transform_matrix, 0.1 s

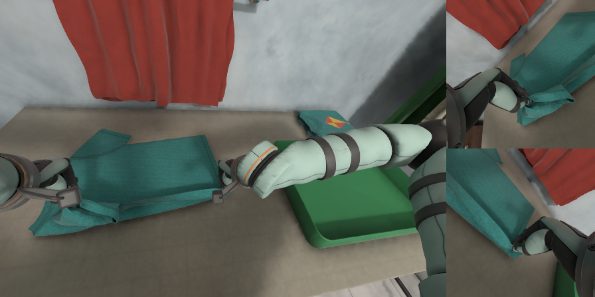R 506 -170 767, -3 0 -100, 100 0 -3, 0, tips 11 34 105, 18 42 106, 4 43 105. L 512 132 838, -4 0 -100, -100 0 4, 0, tips 12 -30 103, 18 -38 104, 4 -35 104. Base. Head -21 24. Camera 280 -33 1160, 63 -32 -70, -32 -94 13
right matrix: -0.001 0.999 -0.035 0.506 1.000 0.001 -0.004 -0.170 -0.004 -0.035 -0.999 0.767; gripper: 0.000; thumb: 0.011 0.034 0.105; index: 0.018 0.042 0.106; middle: 0.004 0.043 0.105
left matrix: -0.001 -0.999 -0.035 0.512 -1.000 0.001 0.000 0.132 0.000 0.035 -0.999 0.838; gripper: 0.000; thumb: 0.012 -0.030 0.103; index: 0.018 -0.038 0.104; middle: 0.004 -0.035 0.104
base: 0.000 0.000 0.000
head: -0.359 0.422

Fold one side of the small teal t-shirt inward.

right matrix: -0.001 0.993 -0.119 0.510 1.000 0.001 -0.002 -0.169 -0.001 -0.119 -0.993 0.767; thumb: 0.018 0.074 0.079; index: 0.015 0.016 0.090; middle: 0.004 0.030 0.097
left matrix: 0.000 -0.994 -0.107 0.523 -1.000 0.001 -0.003 0.132 0.003 0.107 -0.994 0.836; thumb: 0.018 -0.063 0.084; index: 0.013 -0.014 0.088; middle: 0.005 -0.025 0.097
